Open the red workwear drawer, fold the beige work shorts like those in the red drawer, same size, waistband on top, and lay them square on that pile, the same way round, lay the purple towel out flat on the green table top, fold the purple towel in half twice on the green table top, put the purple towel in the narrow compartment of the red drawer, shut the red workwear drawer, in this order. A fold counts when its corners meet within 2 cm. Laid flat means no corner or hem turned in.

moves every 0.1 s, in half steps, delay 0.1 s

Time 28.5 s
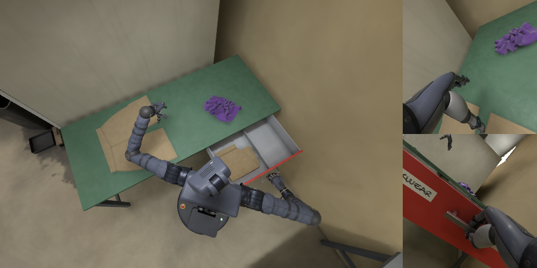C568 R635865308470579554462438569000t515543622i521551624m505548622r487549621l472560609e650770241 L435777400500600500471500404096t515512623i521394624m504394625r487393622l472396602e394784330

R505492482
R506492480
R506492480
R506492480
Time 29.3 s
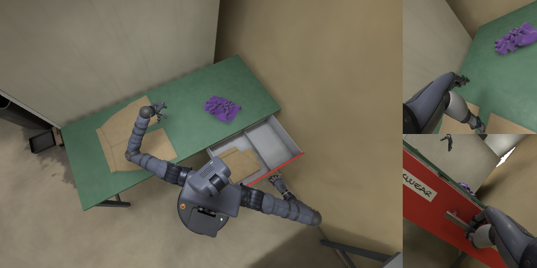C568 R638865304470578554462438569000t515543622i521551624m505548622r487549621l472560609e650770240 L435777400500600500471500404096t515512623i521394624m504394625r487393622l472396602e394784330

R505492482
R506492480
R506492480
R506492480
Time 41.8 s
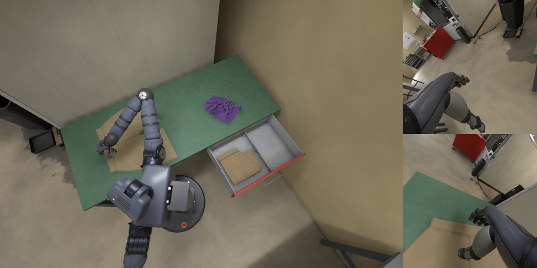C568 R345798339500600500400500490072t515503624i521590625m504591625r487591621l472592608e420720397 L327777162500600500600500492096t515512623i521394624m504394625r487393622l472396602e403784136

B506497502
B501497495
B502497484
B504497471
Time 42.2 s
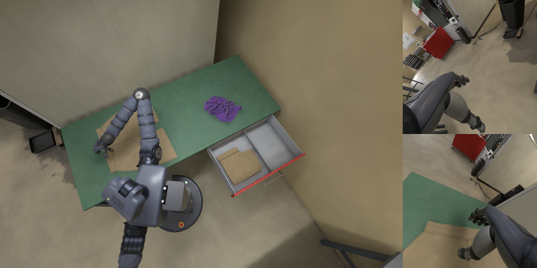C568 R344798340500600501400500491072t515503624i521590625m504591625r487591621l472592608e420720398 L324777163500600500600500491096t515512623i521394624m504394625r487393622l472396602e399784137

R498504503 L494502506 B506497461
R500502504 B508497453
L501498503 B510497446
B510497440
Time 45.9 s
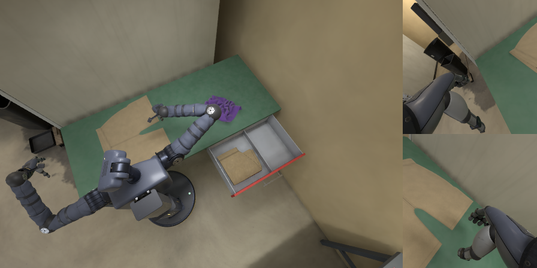C568 R427796410496600503442495581072t515503624i521590625m504591625r487591621l472592608e519725373 L269777308500600500554500416096t515512623i521394624m504394625r487393622l472396602e295784231

R539496549501522510500
R541500551501522510500
R542504549498522511500e528552487
R539510547496522509500e531560489
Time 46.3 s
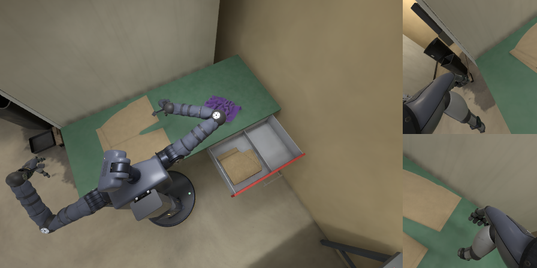C568 R435796421488599503456492590072t515503624i521590625m504591625r487591621l472592608e527735369 L269777308500600500554500416096t515512623i521394624m504394625r487393622l472396602e295784231

R533516545495520511500e522566495
R525522542495518511500e516572501
R514530538492516512500e510576507
R501534532491512511500e497576519
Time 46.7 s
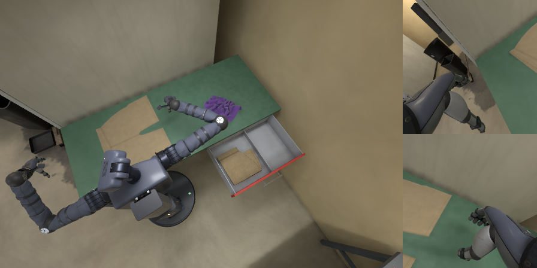C568 R440800430480598501470493595072t515503624i521590625m504591625r487591621l472592608e530750369 L269777307500600500554500416096t515512623i521394624m504394625r487393622l472396602e295784231

R486538529490508508500
R472538525491504506500e479568532
R460538522490502505500e469558537
R448532518493498503500e458552542
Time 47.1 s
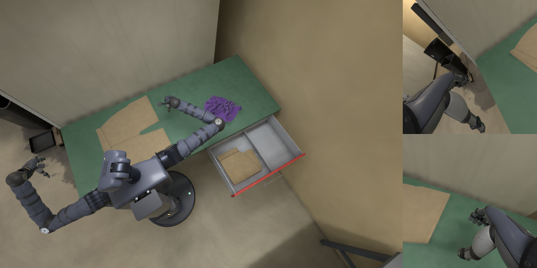C568 R435808435474596494473499596072t515503624i521590625m504591625r487591621l472592608e525764376 L269777308500600500554500416096t515512623i521394624m504394625r487393622l472396602e295784231

R440528516496494500500e452544545
R432524513495492497500e445534548
R429514511498490496500e440522549
R428510508500488493500e438510548
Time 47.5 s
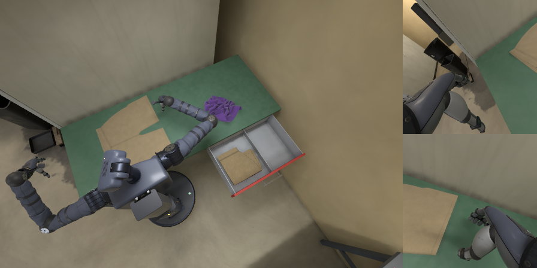C568 R421813438476597489468503595072t515503624i521590625m504591625r487591621l472592608e514772386 L269777308500600500554500416096t515512623i521394624m504394625r487393622l472396602e295784231

R431504508504488491500e437500545
R435496505505488489500e440490542
R441492507506488487500e446484536
R448490507508488488500e446482532
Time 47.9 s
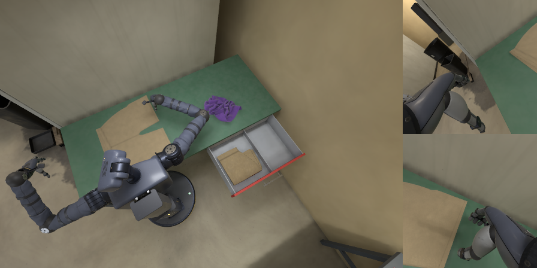C568 R407813440486598490460504591072t515503624i521590625m504591625r487591621l472592608e501770395 L269777308500600500554500416096t515512623i521394624m504394625r487393622l472396602e295784231

R452488507509490489500e452480526
R460486507510492488500e453472524
R468484508510494488500e459476519
R474484507508496491500e467478514
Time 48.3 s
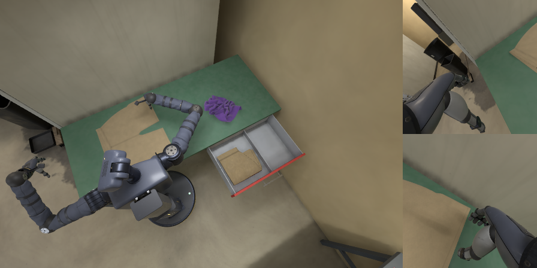C568 R399810442495600496454501589072t515503624i521590625m504591625r487591621l472592608e491765400 L269777308500600500554500416096t515512623i521394624m504394625r487393622l472396602e295784231

R481488504505496492500e474478511
R486490503504496493500e481486507
R492492505505498496500e488492504
R496496502e496492502
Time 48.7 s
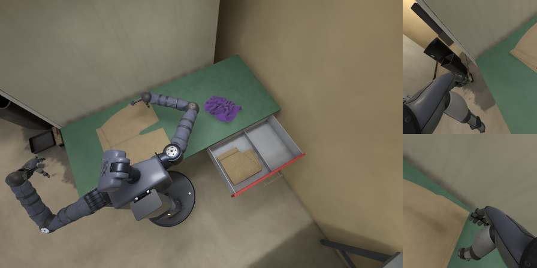C568 R395808443500600500452500588072t515503624i521590625m504591625r487591621l472592608e486762402 L269777308500600500554500416096t515512623i521394624m504394625r487393622l472396602e295784232

Re500500500
hold
hold
hold
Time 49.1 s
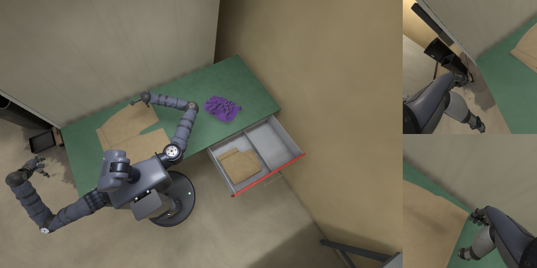C568 R395808443500600500452500588072t515503624i521590625m504591625r487591621l472592608e486762402 L269777307500600500554500416096t515512623i521394624m504394625r487393622l472396602e295784232

hold
L503500507
Rm500499500 L507502514r500502500l500501501
R499500502 L515504529t500493502i500503501m500502500
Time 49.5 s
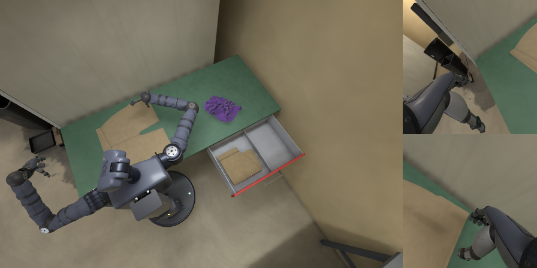C568 R395808443500600500452500588072t515503624i521590625m504591625r487591621l472592608e486762402 L270777309500600500554500416096t515512623i521394624m504394625r487394622l472396602e295783232

Rt500502500i500499500r500499500l500499500 L521506542500502500500t500497501m500503500r500503500l500502501
R500502504m500499500 L527510558t500492502i500504501r500503500l500502501
R497504508r500497500l500498501 L531514570t500480504i500511503m500508501r500505500l500503502
R495504508t500507500i500496500m500498500r500498500 L534518577t500498500i500503500m500501500l500501501
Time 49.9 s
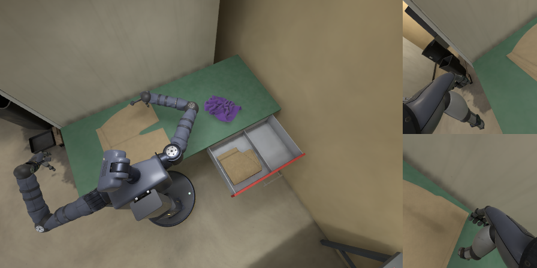C568 R395808444500600500452500588069t515505624i521589625m504589625r487589621l473588609e486762402 L275779320500600499553499415086t515501626i521401626m504398626r488398622l472399604e292777235

R495504508t500503500i500497500m500497500r500497500l499500500 L533522578502502501500t500492501i500505501m500503500r500505500l500504502e483526575
R495506511t500509500i500495500 L533526578502504501500t500508498i500496499m500502500r500503500l500501501
R494506513t500500501i500498500m500497500r500498500l500499500 L532528576t500504499i500499498m500504500r500505500l500504502
R491506513t500499500 L533528574500502500500t500505498i500500498m500504500l500503501
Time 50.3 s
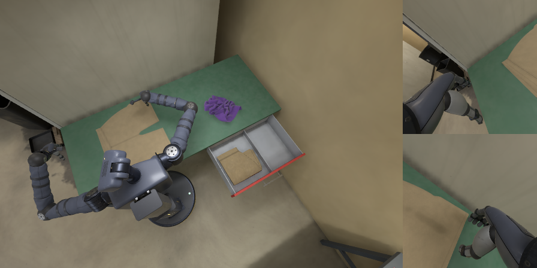C568 R394810446500600500452500588058t515512625i521584625m504586625r487586621l472588609e484763403 L282785337500600500552500414084t515502625i521404627m504402626r488404622l472402606e289783251

R493510515t500498500i500499500m500497500r500498500l500498500 L531530573t500498499i500506499m500504500r500505500
R492510516l500499500 L529534573500502500500t500494499i500502499m500504500r500504500l500502501
R492510516m501500500r500497500l500498500 L530536572t500493499i500503500m500504500r500505500l500505502
R491510518t500507500i500496500m500499500 L528538571503502499500t500497500i500503500m500504500r500504500
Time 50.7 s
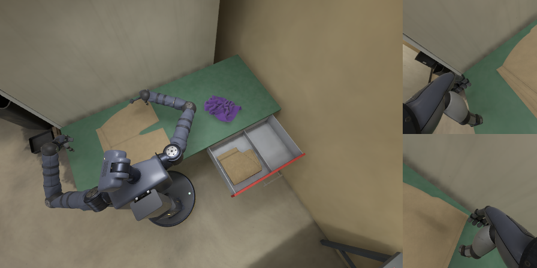C568 R392812449500600500452500588059t515510625i521584625m504584625r487584621l473586609e481764403 L289792353500600499551499414073t515497625i521409626m504407626r488410622l472407608e291789267

R491512518t500503500i500497500m500497500r500497500l500498500 L526540570503504499500t500497500i500504500m500505500r500505500l501506501
R491514518t500507500i500496500 L526542570t500496500i500503500m500505500r500504500
R490514520t501516498i500491499m500494499r500498500l500497500 L526542570t500497500i500504500m500505500r500505500l500505500
R489514521t500502500i500498500m500499500 L525544568502502501500t500497500i500504500m500505500r500504500l500503500
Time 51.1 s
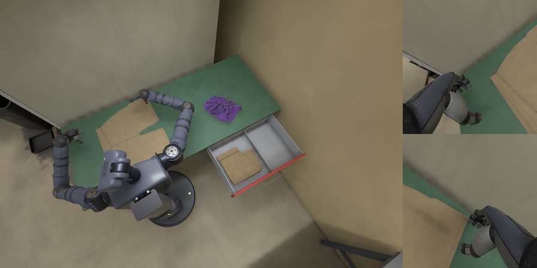C568 R390815454500600500452500588044t515519624i521577625m504580625r487581621l473583610e478765404 L294801368501600500549499413064t515493625i521414626m504413626r488415622l473414609e294794279

R488516523t500496500m500498500r500497500l500498500 L523548567t500496500i500504500m500505500r500505500l500504500
R486520525l500498500 L521552564i500504500m500505500
R487524527500500500500t500498500i500499500m500497500r500497500l500498500 L519554562t500496500i500504500m500505500r500504500l500504500
R484528528t500506500i500497500m500499500l500498500 L517558559t500496500i500505500m500505500
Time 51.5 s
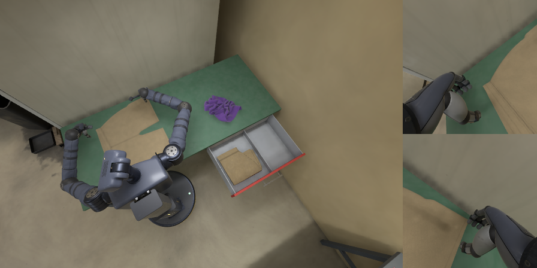C568 R387819459500600500452500588046t515516624i521578625m504578625r487578621l473580609e473767405 L299812382500600500548500412054t515489625i521419626m504420626r488420622l473419609e300798289

R485530531t500502500m500498500r500498500 L517560554t500496500i500505500m500505500r500503500l500503500
R485526526t500508499i500496500m500498500l499498500 L514554545t500496500i500504500
R489520521t500499500i500499500 L509542534t500496500i500503500r500502500l500502500
R493514515r500499500l500499500 L506528520t500491499i500505499m500503499
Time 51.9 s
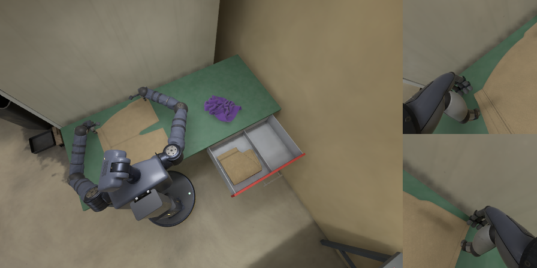C568 R384824465500600500452500588037t515522624i521574625m504575625r487576621l472578609e467769405 L302823392500600500548500412044t515484625i521424626m504425626r488423622l473422609e305802295

R496508507i500501500 L504516512t501483497i500510498m500505498
Ri500501500 L501508506t499500500i500499500m500499500
R500500500 Lt499506501m500498501
R500500500
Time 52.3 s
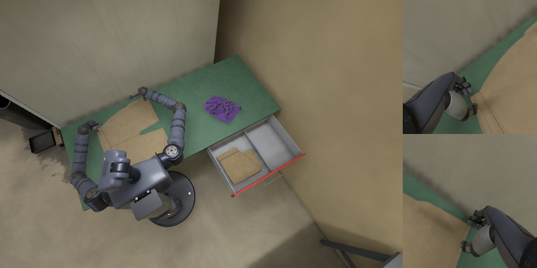C568 R383826466500600500452500588041t515519624i521575625m504575625r487576621l473578609e466770405 L302826394500600500548500412037t515478624i521426625m504426625r488424622l473423609e306803296

Lm500499500
hold
R499502502 L500502500
R497506505 L498506499
R495514511 L496514500
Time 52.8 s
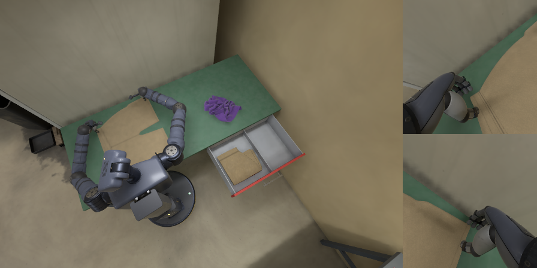C568 R383826466500600500452500588041t515519624i521575625m504575625r487576621l473578609e465770405 L302826394500600500548500412041t515481625i521425625m504425625r488424622l473423609e306803296

R494522513 L493522500
R494526513 L493526500
R495526511 L496526500
R497526508 L497526498
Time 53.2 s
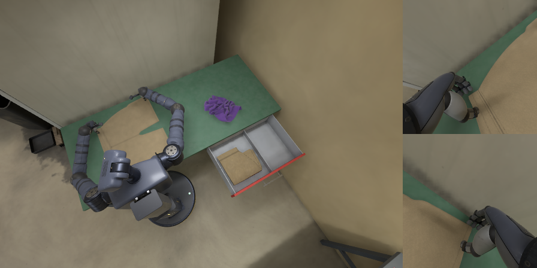C568 R382831469500600500452500588041t515519624i521575625m504575625r487576621l473578609e461773405 L301831394500600500548500412042t515481625i521425625m504425625r488424622l473423609e306804294

R498526506 L498526499
R498520503 L500522500
R497514501 L502514501
hold
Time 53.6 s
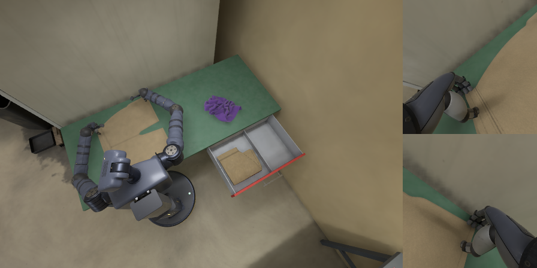C568 R381836470500600500452500588041t515519624i521575625m504575625r487576621l473578609e460775404 L300836394500600500548500412042t515481625i521425625m504425625r488424622l473423609e307806294

hold
hold
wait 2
R502502501 L500504500
L500506500
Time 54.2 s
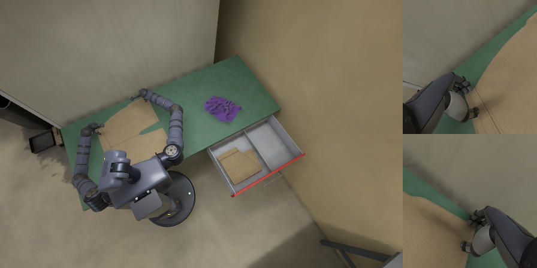C568 R381836470500600500452500588041t515519624i521575625m504575625r487576621l473578609e460775404 L300836394500600500548500412042t515481625i521425625m504425625r488424622l473423609e307806294

R501504498 L501508498
L501506498
R500504500 L500506500
L500508500
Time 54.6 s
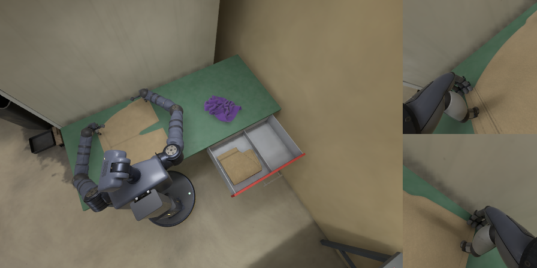C568 R382837470500600500452500588041t515519624i521575625m504575625r487576621l473578609e460775404 L301837394500600500548500412041t514481625i521425625m504425625r488424622l473423609e308807293

R500504500 L500508500t501500500
R500504500
hold
R499504502
R499506502t500499500
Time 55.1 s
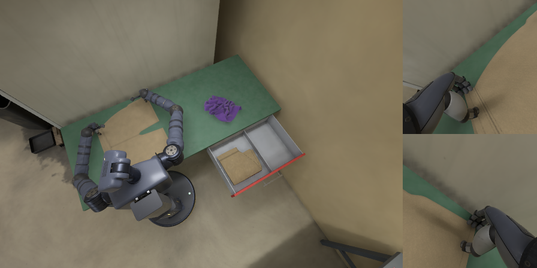C568 R382837470500600500452500588041t515519624i521575625m504575625r487576621l473578609e459775404 L301837394500600500548500412041t515481624i521425625m504425625r488424622l473423609e308807293

hold
L500508500t501501500
R500506500
Rt499499500
Rm500501501 Lt502501500m499501500
Rr500497500l500497500 Lt501500500m499500500r500503500l500503500
R500506500t501511498i500494499m500497499r500494500l500494500 L501508498t501488498i500506499m500503499r500506500l500506500
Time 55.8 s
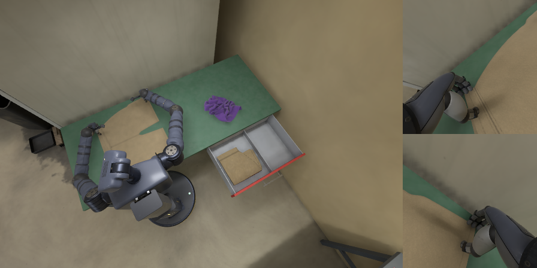C568 R382837470500600500452500588041t515519624i521575625m504575625r487575621l473577609e459776404 L301837394500600500548500412041t515481624i521425625m504425625r488425622l473423609e308807293

R501506498t502524495i499488498m500494499 Lt502476494i500513497m501506498
R502506497t504537487i499481495m500490497 L501508498t504463487i500520495m501510497r500504500
R501506498t504536484i499480494m500488497r500496500l500496500 L499508497t504465484i500520494m500511497r500503500l500503500
R502506497t502521490i500485496m500490498r500494500l500494500 L500504496t503478490i499515496m500509499r500505500l500505500
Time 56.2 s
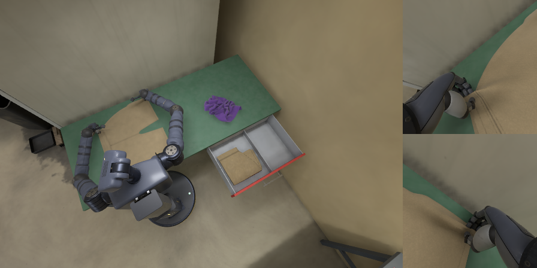C568 R382838469500600500452500588000t518547617i520561622m504565622r487569621l473571609e460776404 L301838393500600500548500412003t517454617i521438623m504434622r488431622l473429609e308807293

Rt500508497i500491498m500495500r500494500l500493500 L500504496t501487495i499513497r500506500l500506500
R502504497t500504500i500492499m500497501r500494500l500494500 L500508496t501490497i499512497r500506500l500505500
R502506497t499500501i500494499m500499501r500495500l500495500 Lt501494498i500511497m500506499r500505500l500505500
Rt499497502i500495500m500499501r500496500l500496500 L500510496497500501500t500497500i500510498m500505500r500504500l500504500
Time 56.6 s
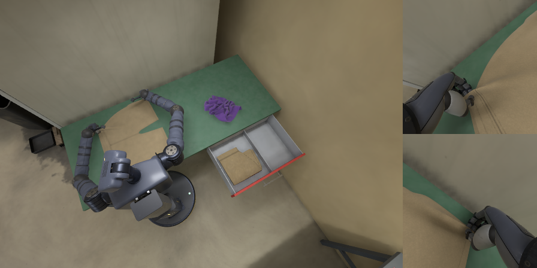C568 R382838469500600500452499588000t517546619i520561624m504561623r487561622l473563610e461776404 L301838393500600501548501412002t517454618i521437624m504436624r488438622l472436609e308807292

R502508497t499496503i500496500r500497500l500497500 L500510496l500503500
R502510497r500498500 L502510494t500494499i500511497m500506499r500502500l500502500
R502510497t499501500i500496499m500498500r500498500l500498500 Lt501490497i500513496m500507498r500502500l500502500
R502510497t500507497i500493498m500497499r500498500l500498500 L500512496t502484493i499517494m500509497
